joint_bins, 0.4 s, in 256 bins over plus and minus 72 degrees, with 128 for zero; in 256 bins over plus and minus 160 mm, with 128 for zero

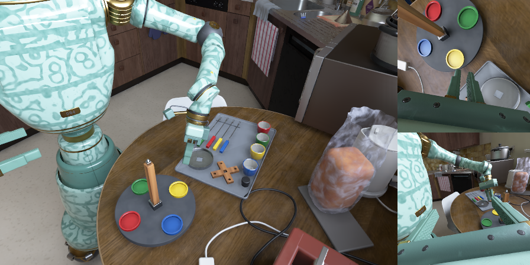R joints 30 48 -35 107 -68 79 -110, 376 -107 262, -22 97 -7, 97 22 11, 110. L joints 56 62 -69 106 97 -66 113, 465 258 98, 18 -38 -91, -81 47 -36, 14. Torso joints 327. Base. Camera 938 8 648, -65 41 -64, 52 85 1

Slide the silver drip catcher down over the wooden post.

128 128 128 128 128 128 128 255 124 138 127 141 107 130 119 32 128 128 128 128
